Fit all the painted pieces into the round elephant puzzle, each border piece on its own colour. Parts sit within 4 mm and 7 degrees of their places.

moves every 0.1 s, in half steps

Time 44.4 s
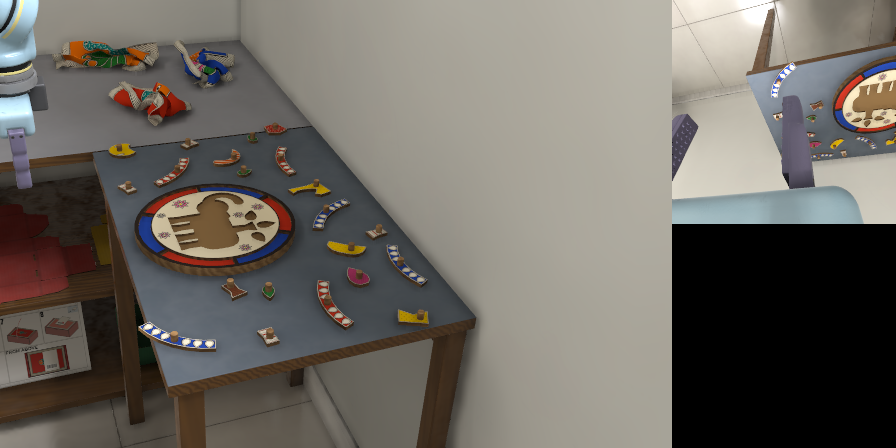C532 R403631488501600500463500593072e329561515

hold
B505500500
B518500500
B533500500
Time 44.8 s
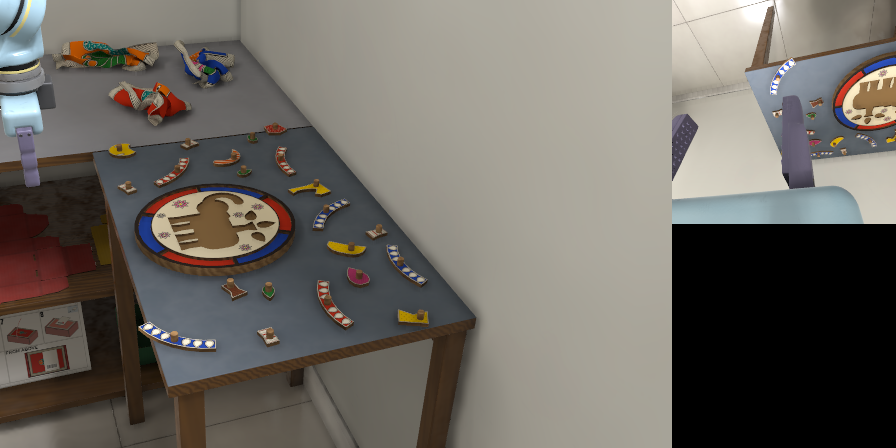C532 R408631489501600500463500593072e332561516

B543500500
B545500500
B537500500
B518500500
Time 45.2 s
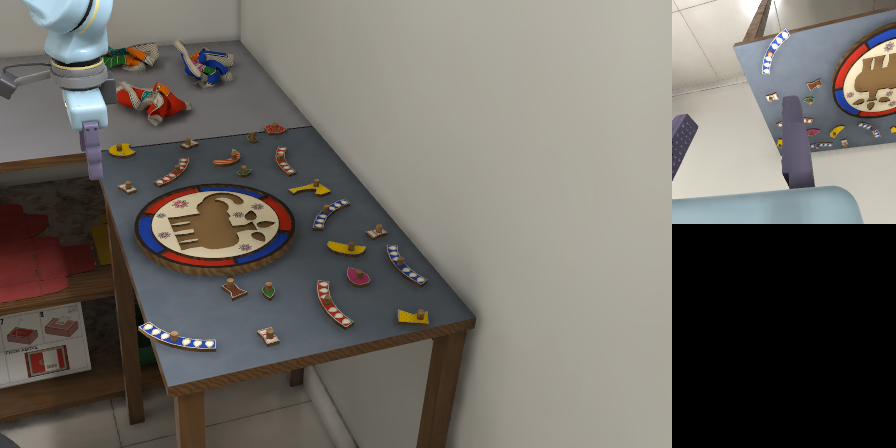C532 R425632496501600500463500593072e348561522

hold
hold
hold
hold
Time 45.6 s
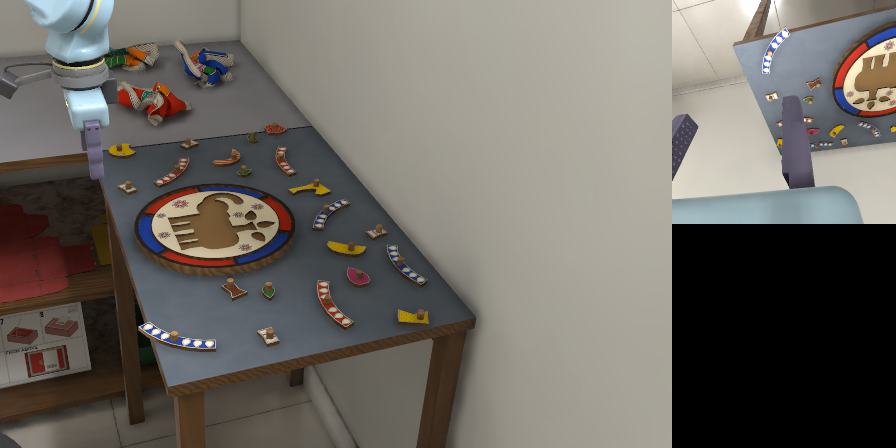C532 R424631496501600500463500593072e349561523

hold
hold
hold
R516524501500500500460
R532552502500500500460
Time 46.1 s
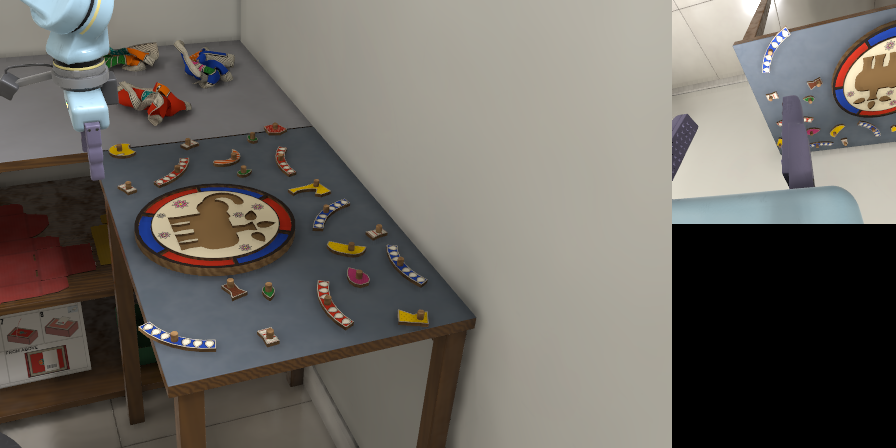C532 R425633496501600500463500593071e351561523

R549574504500500500460
R555582503500502500460
R560588503500502500469
R564592503
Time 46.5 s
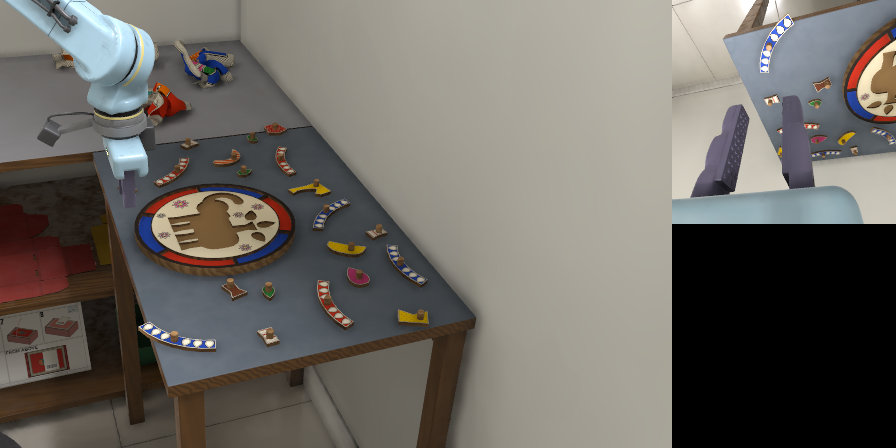C532 R437651496500600500464500593021e366567522

R565588505
R565584505
R567584504
R572582504500502500500
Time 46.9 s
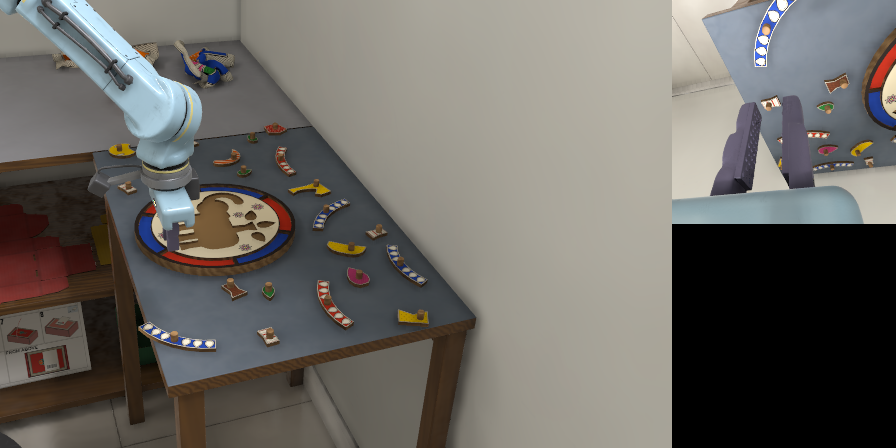C532 R451670498500600500464500593018e385577521

R576580504
R579578505
R579572505501502497500
R579564505
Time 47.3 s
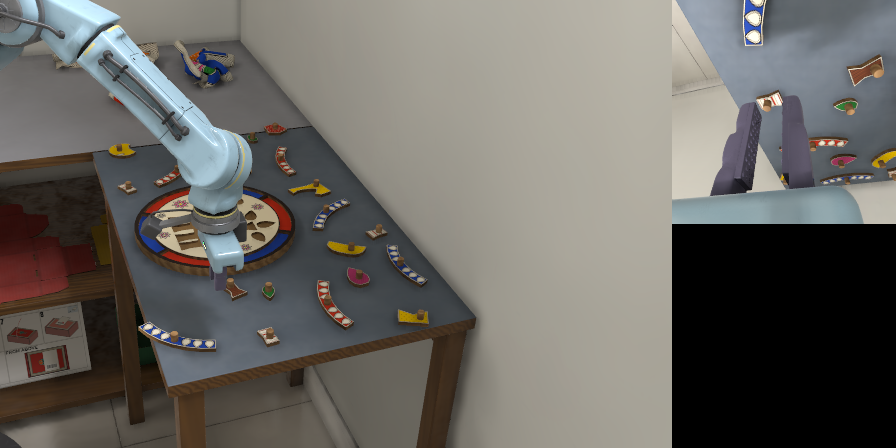C532 R468686499500600500465500594018e402593519

R575554502500502500500
R566540502
R555526502
R541518502
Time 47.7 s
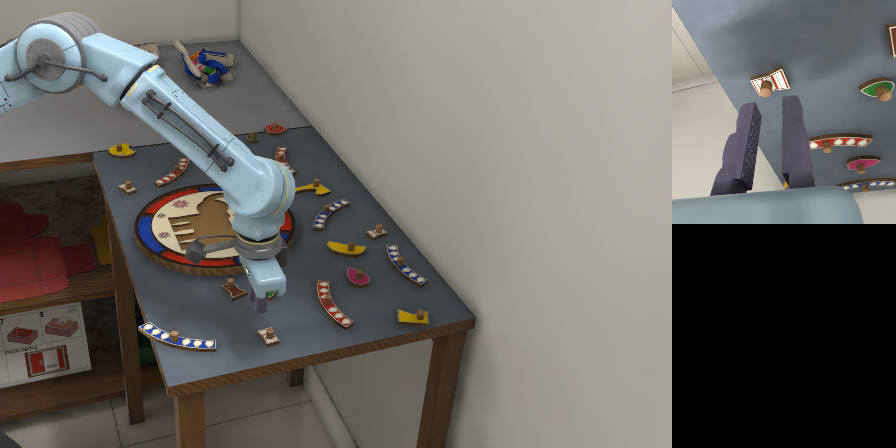C532 R482696499500600500466500594018e413608519

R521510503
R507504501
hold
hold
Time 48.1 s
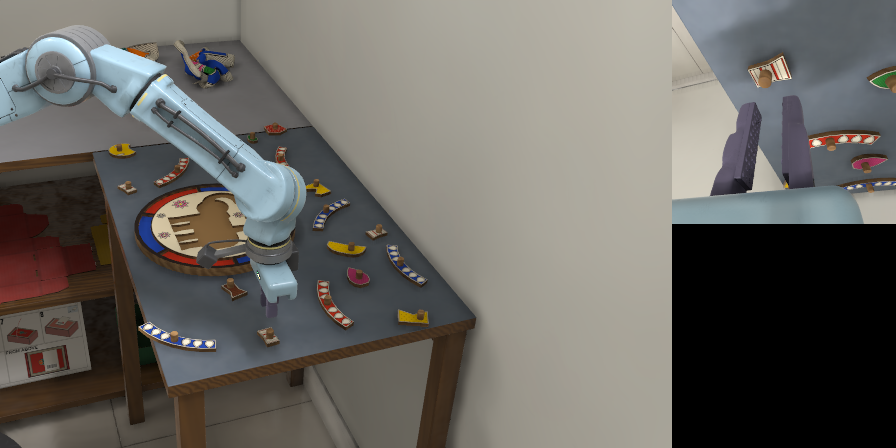C532 R485697500500600500466500594018e414611518

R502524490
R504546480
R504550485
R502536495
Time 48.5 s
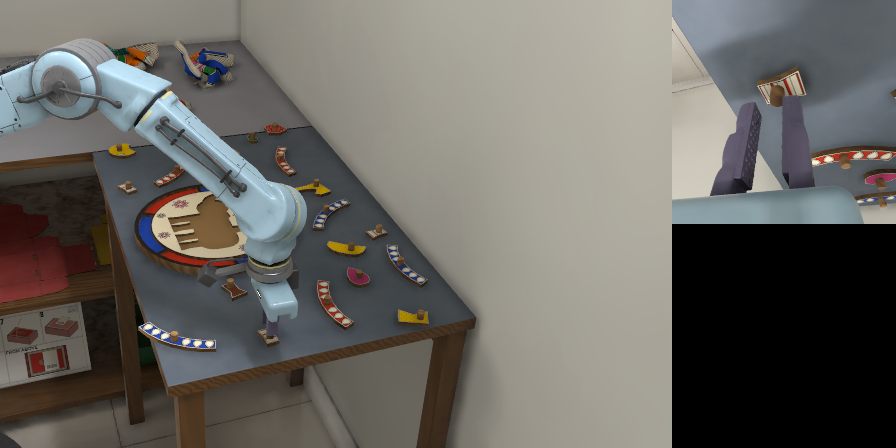C532 R486705497500600500466500594018e417615516

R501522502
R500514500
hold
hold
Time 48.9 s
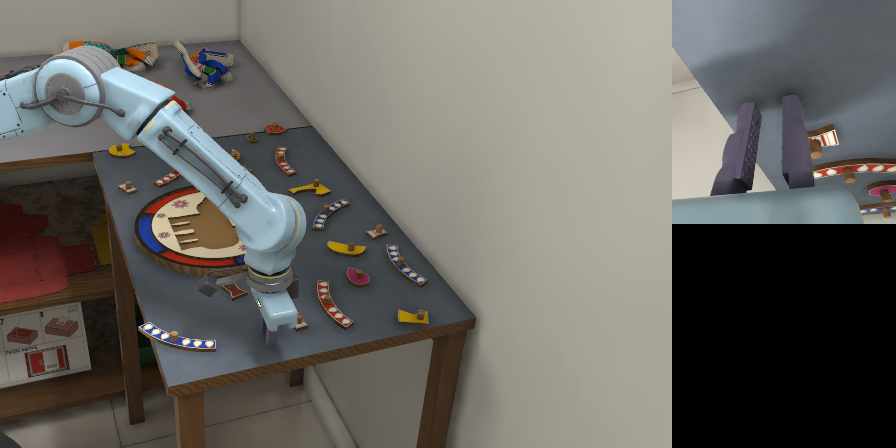C532 R486708497500600500466500594018e417617516

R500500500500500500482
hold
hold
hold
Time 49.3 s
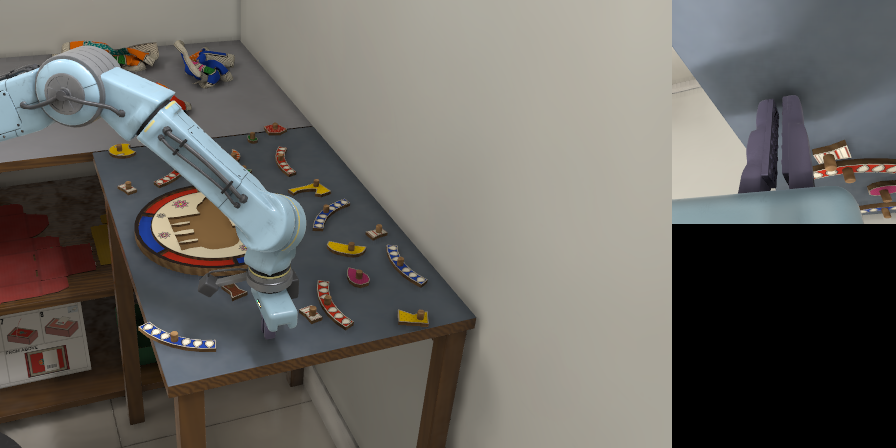C532 R486708497500600500466500594000e417617516

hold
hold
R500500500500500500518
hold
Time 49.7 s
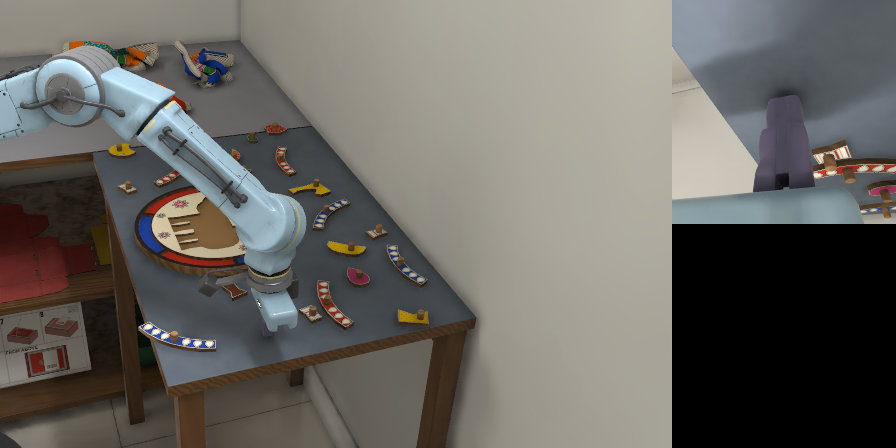C532 R486708497500600500466500594001e417617516

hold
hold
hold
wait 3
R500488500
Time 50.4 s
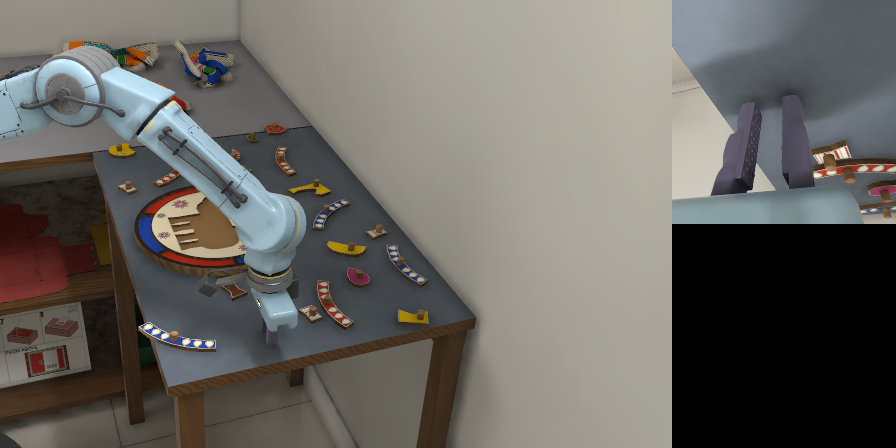C532 R486708497500600500466500594018e417617516

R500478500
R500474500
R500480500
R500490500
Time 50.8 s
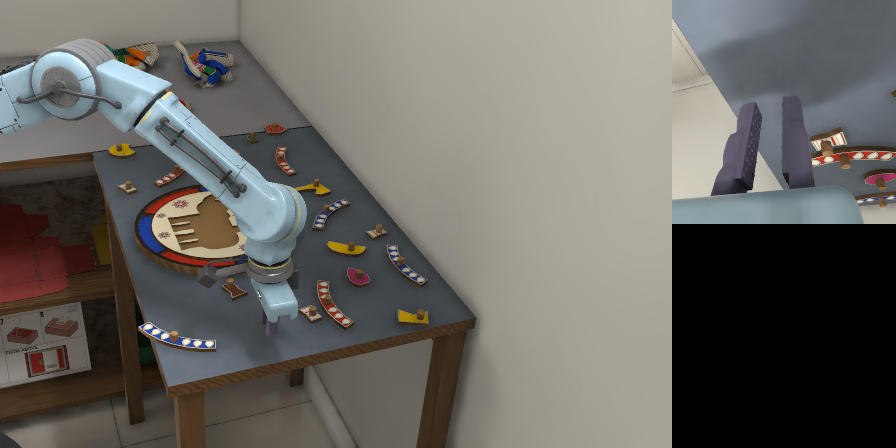C532 R486703497500600500466500594018e416615516

hold
R500500500
hold
R504498503500502500500
R515486512500510500500
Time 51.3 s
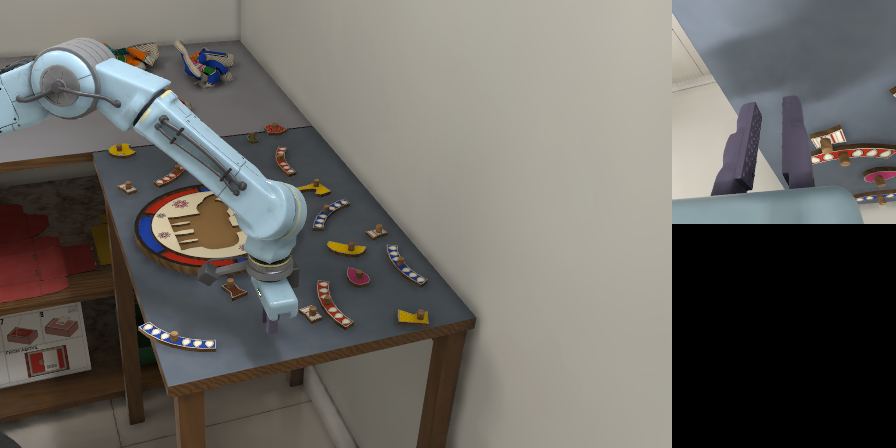C532 R486703497500600500466500594018e416615516

R530474528500518500500
R544478543499526498500
R553492547498532501500
R554502549498530501500
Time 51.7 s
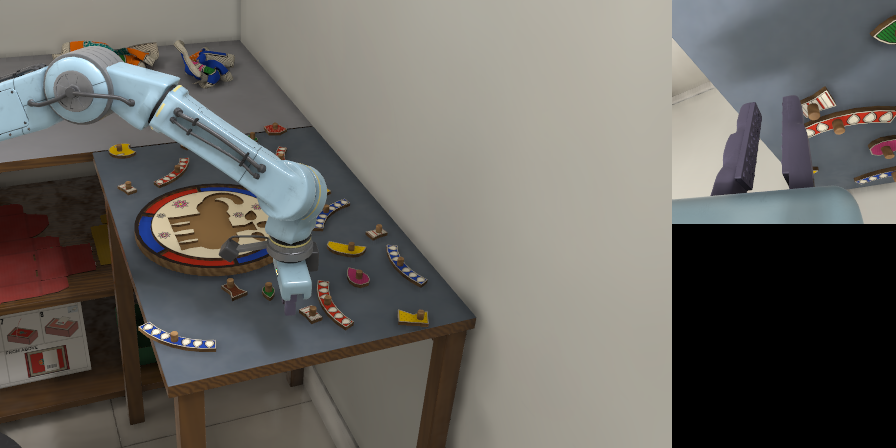C532 R494699505500600500484500599018e419621522

R546510542500526500500
R532516529500520500500
R523522520500514500500
R512518510
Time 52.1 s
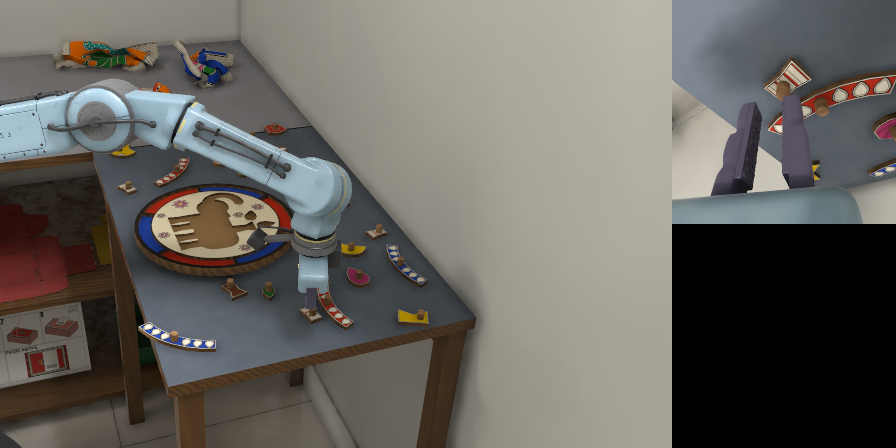C532 R502702512500600499499501600018e424633525

R503508501
hold
R500500500
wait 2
R499504503
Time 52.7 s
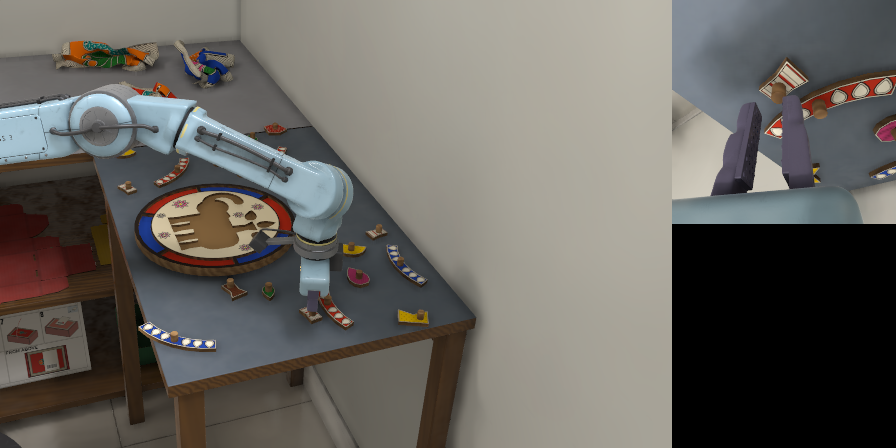C532 R503703512500600500500500600018e424634525

R500510504
R500518504
R500522500
R499518498
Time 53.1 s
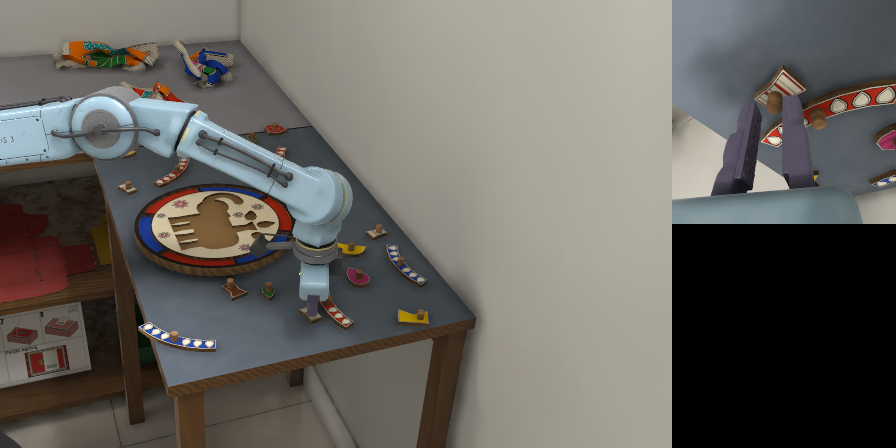C532 R503706513500600500500500600018e424636525

R500510500
R500504500502500499500
R500502500
hold
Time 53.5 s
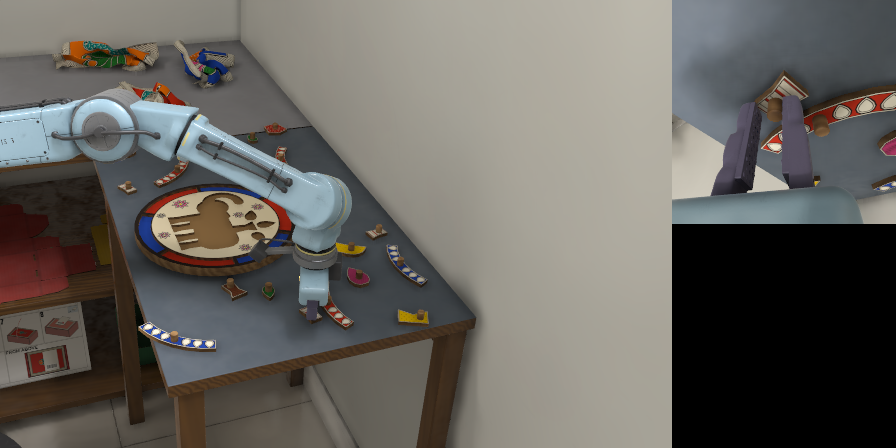C532 R503708513500600500500500600018e425636525

R499500503500500500482
hold
R500500500
hold
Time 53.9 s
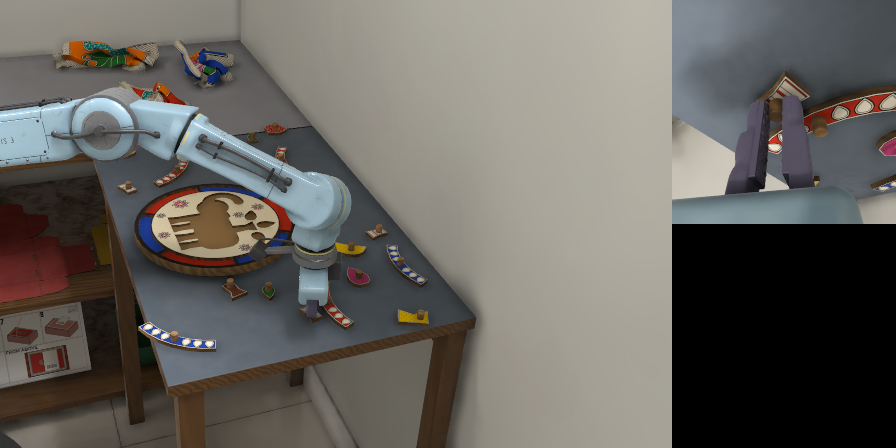C532 R502708513500600500500500600011e425636525

hold
hold
R500478500
R497454504500498500500
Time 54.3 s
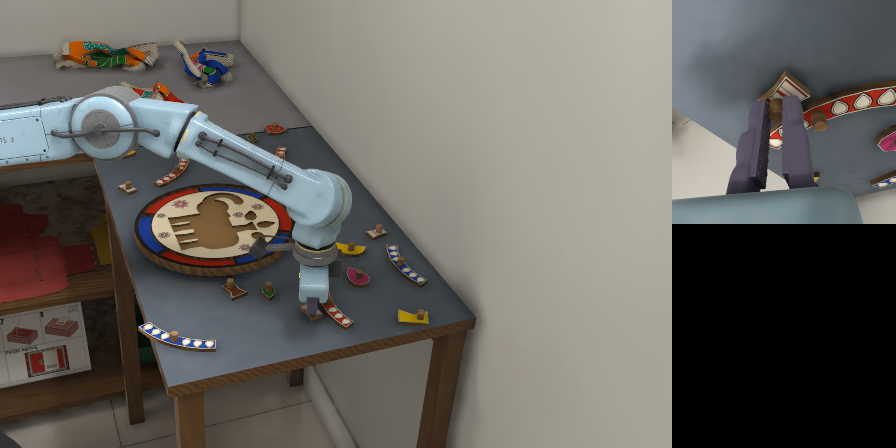C532 R502705513500600500500500600010e424635525

R479444520500486500500
R457452540500474500500
R445470550500468500500
R443488551498464501500
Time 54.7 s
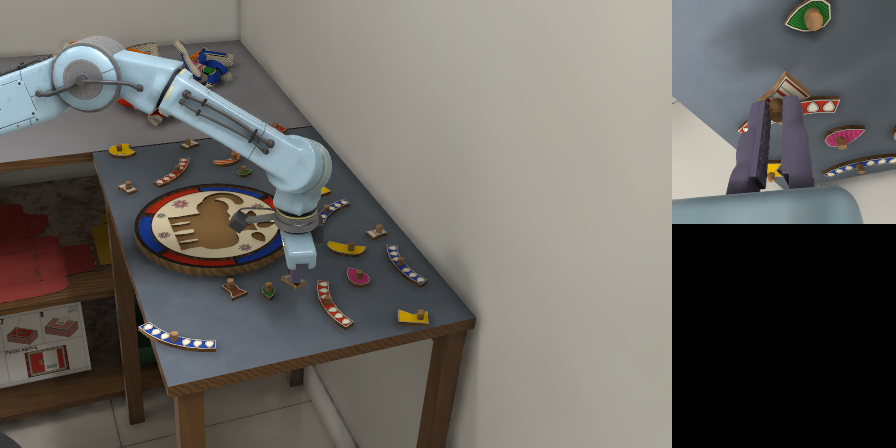C532 R493696521501600500480500598010e418618530

R443500551498462501500
R441500552500464500500
R440498550501464502500e467448528
R441498552501462502500
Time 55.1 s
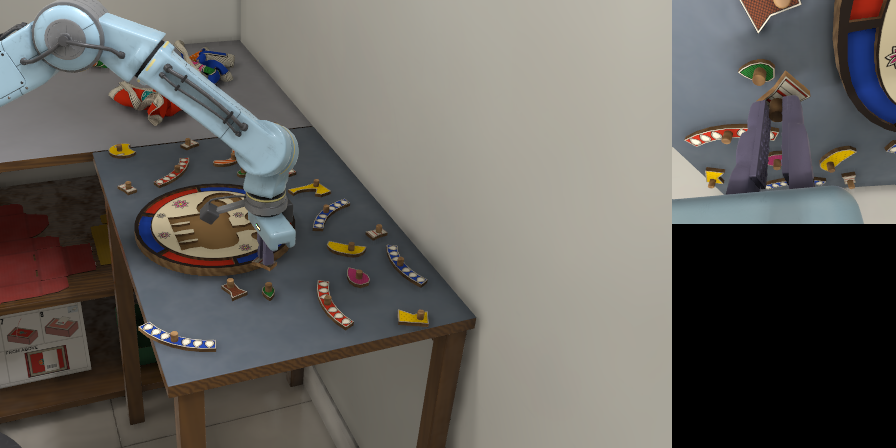C532 R480696533500600500454500589010e411605536

R441500552500464500500
R440500550500464500500
R443498551500464500500
R441500552500462500500
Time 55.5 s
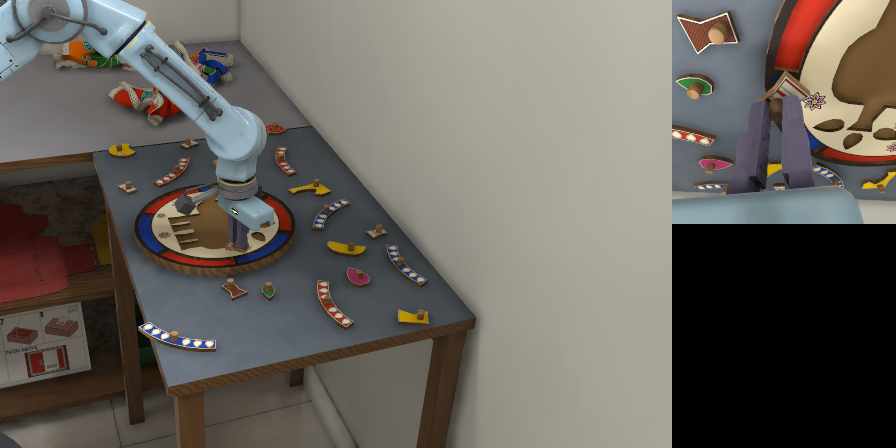C532 R468696544500600500431500572010e404596540

R443500551501464502500
R441500552501464502500
R441498552500462500500
R440498550500462500500
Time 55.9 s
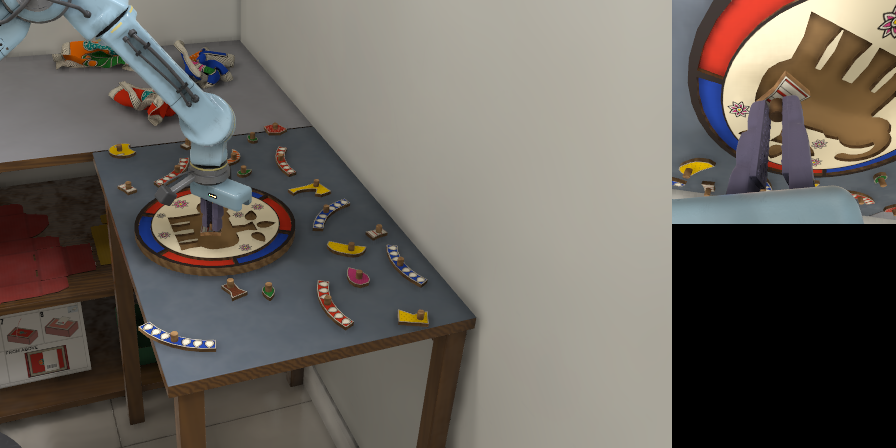C532 R455696555500600500413500550010e398590544

R444500549500466500500
R447502547500466500500
R452502542501468502500
R457508535501474502500
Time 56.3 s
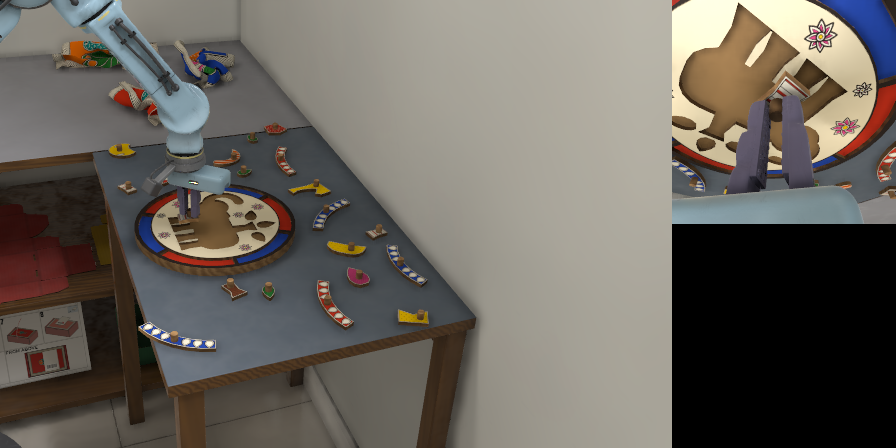C532 R444697565499600500404499527010e393586547

R472518525500484500500
R484524517500490500500
R494520505
R498510501
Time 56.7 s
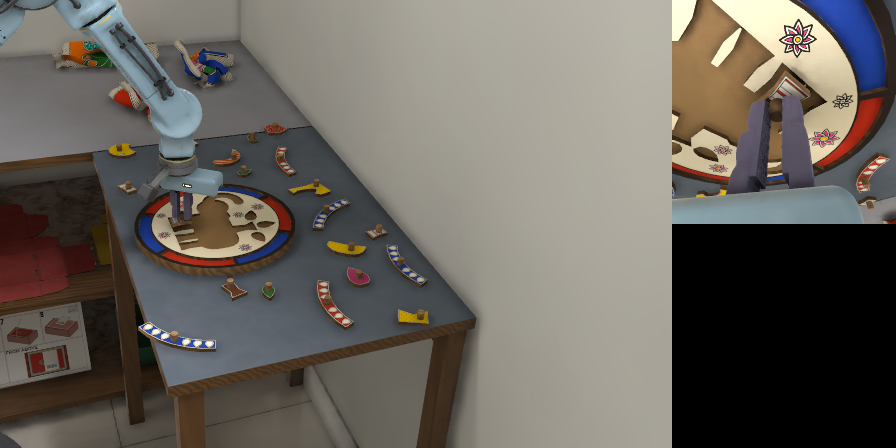C532 R440701568499600500402499521010e393587549

hold
R502502499
hold
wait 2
R502502499
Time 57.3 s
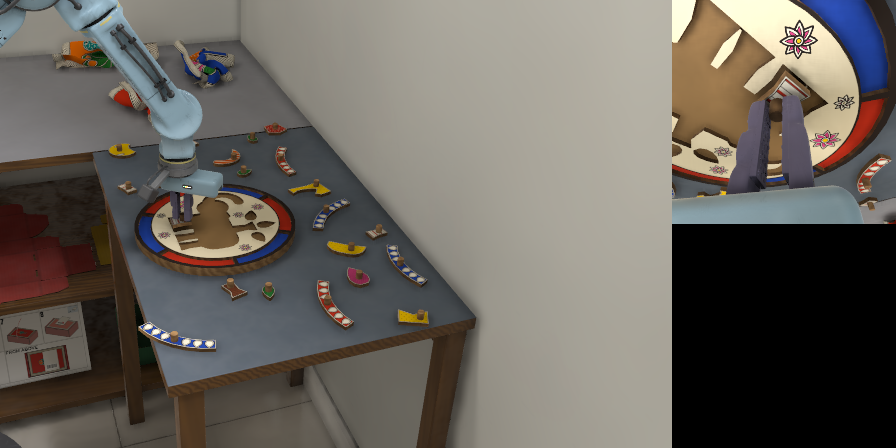C532 R441701568499600500402499521010e393587549

R503506501
R503508501
R502508499
R499508498
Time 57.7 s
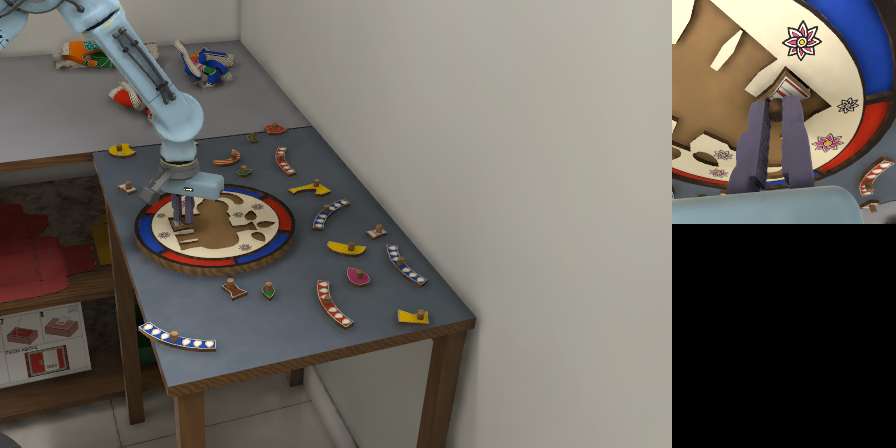C532 R441703568499600500402499521010e394588549

R500510500
R500508500
R500506500
hold
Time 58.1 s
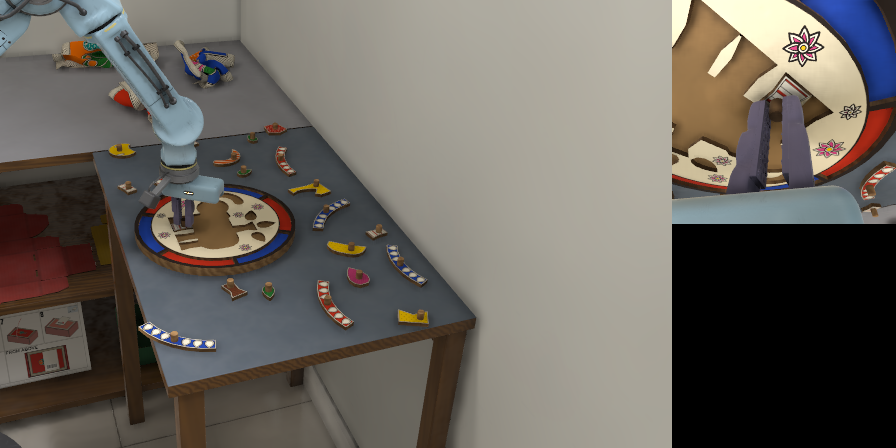C532 R441705568499600500402499521010e395589549

hold
hold
R500500500500500500510
R500500500500500500507
hold
